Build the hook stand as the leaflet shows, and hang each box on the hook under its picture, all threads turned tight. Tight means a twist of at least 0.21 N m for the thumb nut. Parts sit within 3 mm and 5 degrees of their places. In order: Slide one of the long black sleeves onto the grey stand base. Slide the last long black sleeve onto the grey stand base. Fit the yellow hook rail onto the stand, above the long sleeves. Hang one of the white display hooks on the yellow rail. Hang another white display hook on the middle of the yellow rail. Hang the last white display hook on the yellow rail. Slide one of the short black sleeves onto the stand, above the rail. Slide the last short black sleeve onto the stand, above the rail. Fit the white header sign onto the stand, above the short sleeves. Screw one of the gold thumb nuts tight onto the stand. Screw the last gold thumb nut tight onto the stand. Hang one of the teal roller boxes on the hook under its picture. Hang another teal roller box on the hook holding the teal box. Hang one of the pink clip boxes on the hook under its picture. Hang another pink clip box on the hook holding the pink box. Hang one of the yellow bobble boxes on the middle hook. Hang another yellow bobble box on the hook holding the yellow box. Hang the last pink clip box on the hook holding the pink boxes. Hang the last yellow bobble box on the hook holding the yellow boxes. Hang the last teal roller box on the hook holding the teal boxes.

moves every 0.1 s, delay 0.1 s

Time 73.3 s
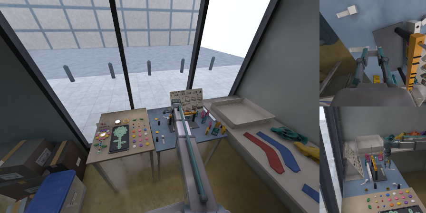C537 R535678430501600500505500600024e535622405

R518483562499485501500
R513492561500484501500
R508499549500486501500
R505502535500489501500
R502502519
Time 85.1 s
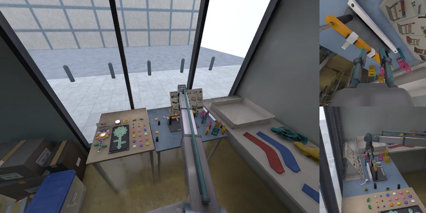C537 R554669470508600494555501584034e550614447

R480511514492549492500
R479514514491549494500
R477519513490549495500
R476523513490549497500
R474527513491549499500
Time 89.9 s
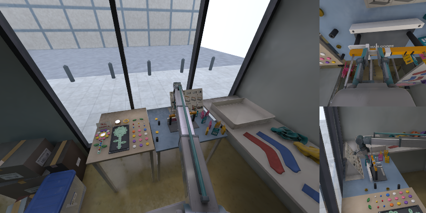C537 R548668473507596473597500526024e543615464

R543493489496453497500
R539500491496452496500
R535504493497452496500
R532507494498452496500
R529508495498452496500
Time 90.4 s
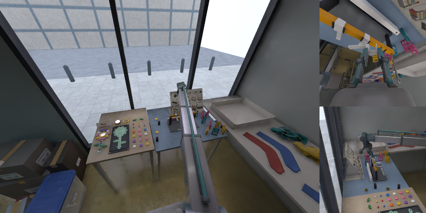C537 R566665468527594480560500580024e549613455

R527509496499453495500
R525509497499455495500
R522509498500460496500
R517507498500468497500
R512506499500478498500
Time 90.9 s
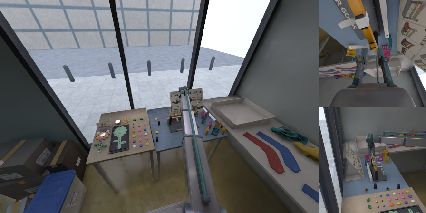C537 R577668467539592500499500600024e553617442

R506503499500487499500
hold
hold
hold
hold
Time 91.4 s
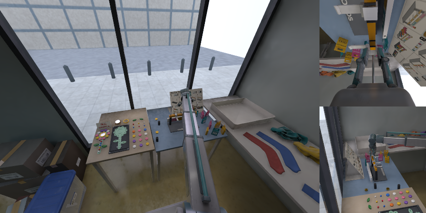C537 R580669467540591509479500598024e555619437

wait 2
R500503500
R500506500
R500509500
R500511500
R500513500
R500515500
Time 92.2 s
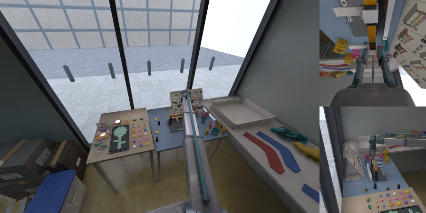C537 R580673467540591508479500598024e555621437

R500514500
R500512500
hold
R500504500
hold
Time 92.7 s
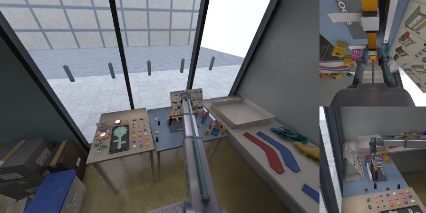C537 R580677467540591508479500598024e555626437

hold
R500500500500500500513
hold
hold
hold
R500500500
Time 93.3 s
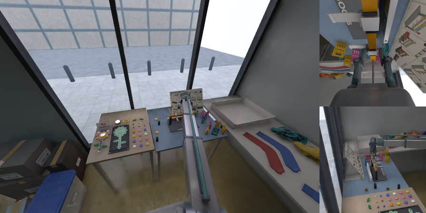C537 R580677467540591508479500598037e555626437

hold
R497494499
R492483498
R480472491499503504505
R463465481498509510500
R447468469498516517500
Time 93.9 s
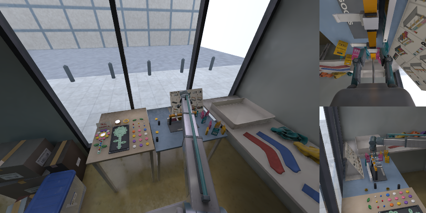C537 R578673466539592508480500598037e553622436

R436478460499522523500
R430491455500525526500
R427502454501527527500
R425510457502527525500
R425517460503527523500
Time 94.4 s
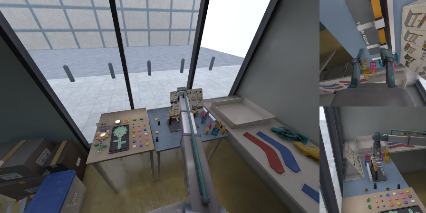C537 R553665451511599500509499600042e545611425

R425525469505525522500
R426535481507524522500
R431545498509523523500
R437552515511521523500
R447554528512519522500
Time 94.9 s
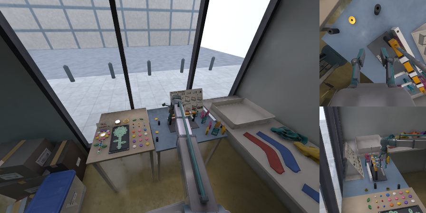C537 R523676440482598510543499590042e534622409

R456552535512516519500
R467544533510512516500
R478533527508508511500
R487521518506505507500
R494511510
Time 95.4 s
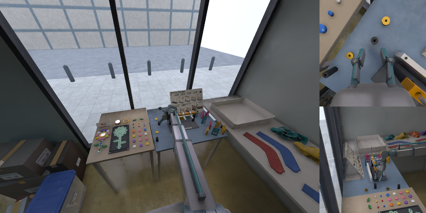C537 R505695451462588529561500580042e529643410

hold
R499502501
hold
hold
hold
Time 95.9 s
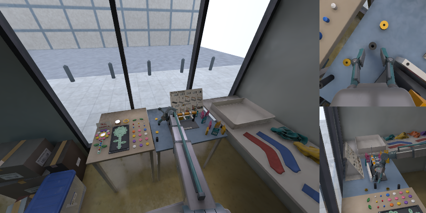C537 R504698453460586532562500578042e528646410

hold
R495511504
R490522508
R487529511
R488529511
R492519507
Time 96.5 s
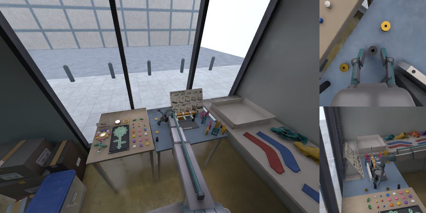C537 R501705456460586532562500578042e526651412

R495510504
R498504501
R499501500500500500460
R500500500500500500460
R500500500500500500460
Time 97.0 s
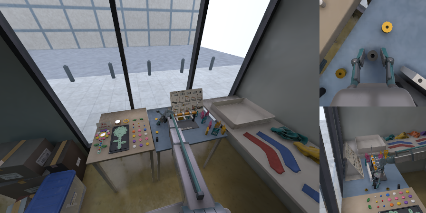C537 R499709457460586532562500578042e524656414

hold
R500500500500500500465
hold
hold
hold
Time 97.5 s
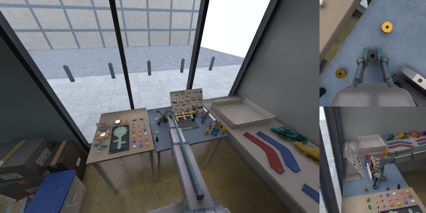C537 R499708457460586532562500578022e524656414

hold
hold
R500485500
R501468499
R504444496499500500500
R508427493
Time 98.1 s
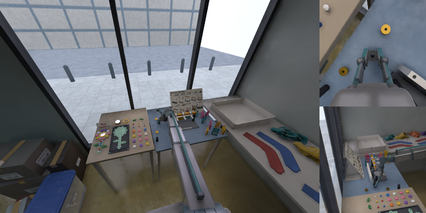C537 R499703457460586532562500578021e524652414

R511416491499500499500
R513412490
R516411491
R519411492
R527413496
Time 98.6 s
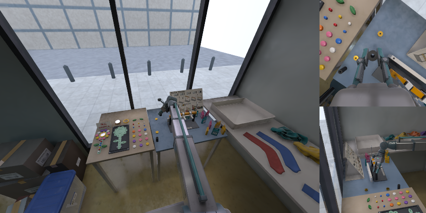C537 R504668454461586532563500578021e527623411

R535419500501500501500
R548437504501499502500
R557457507
R553479507
R540493506500499500500
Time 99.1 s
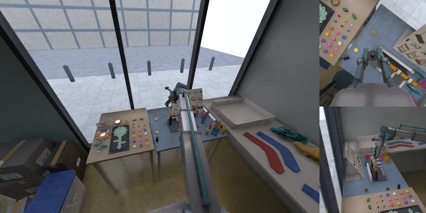C537 R521641454459586532562500578021e541598411

R523500503
hold
hold
hold
hold
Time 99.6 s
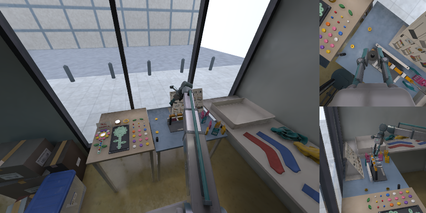C537 R529640455459586532561500579021e550597413

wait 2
R500502501
R500505502
R500507502
R500509501
R500511500
R500512500
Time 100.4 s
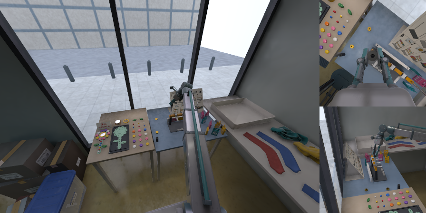C537 R529642456459586532561500579021e550598413

R500512500
R500510500
R500507500
hold
hold
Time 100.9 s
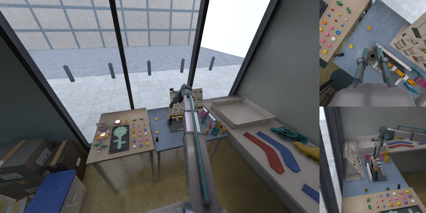C537 R529647456459586532561500579021e550602413

hold
R500512500
R500524500
R500538500
R500546500
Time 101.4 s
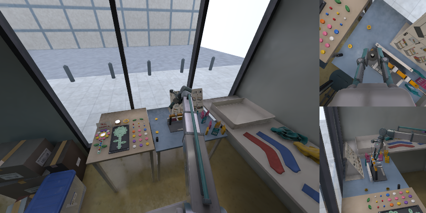C537 R529651456459586532561500579021e550605413

R501551500
R501551500
R500540500
R500527500
hold
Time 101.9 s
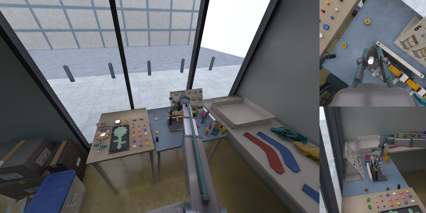C537 R529670456459586532561500579021e550622413

R500506500
hold
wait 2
R500500500500500500515
hold
hold
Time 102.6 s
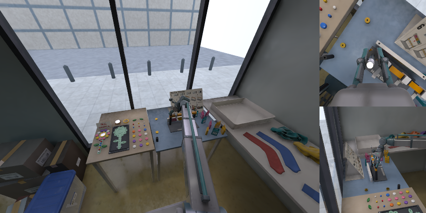C537 R529673456459586532561500579021e550625413

hold
hold
hold
R503494498
R508483493
